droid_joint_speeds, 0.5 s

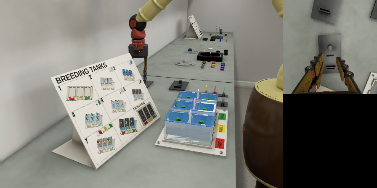R joints 15 36 26 68 0 51 60, 699 -178 95, -2 1 -100, -97 -25 2, 36. Torso joints 277. Base. Camera 315 1013 479, 28 -90 -34, -95 -30 -1

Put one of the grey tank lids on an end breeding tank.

[0.00, 0.04, 0.01, -0.02, 0.00, -0.03, -0.01, 0.73, 0.000, 0.000, 0.000, 0.000]
